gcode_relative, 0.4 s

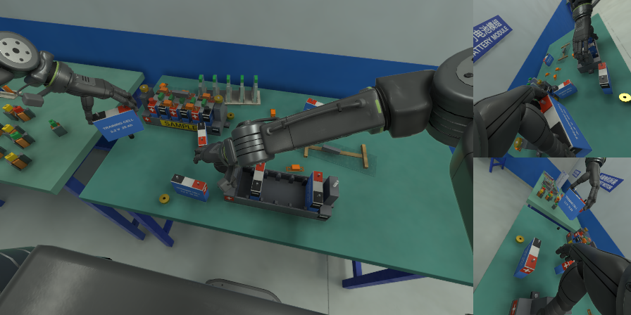R 392 131 989, -1 -1 -100, 42 91 -1, 81, tips 13 -22 96, 18 101 97, 3 102 98, -11 102 95, -24 99 77. L 456 415 1077, 0 0 -100, -61 79 0, 81, tips 13 13 102, 19 -97 100, 4 -95 103, -10 -88 102, -23 -86 87. Base. Head 12 55. Camera 125 18 1469, 56 12 -82, 21 -98 0

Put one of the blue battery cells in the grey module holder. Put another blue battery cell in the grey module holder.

T1 G91 G1 X-8.5 Y56.5 Z-15.2 A0.2 B-0.3 C13.4 S80.6
T2 G91 G1 X0.1 Y-0.1 Z-0.5
T2 M100 (thumb) -0.6 1.2 -0.1
T2 M100 (index) 0.8 1.1 -0.3
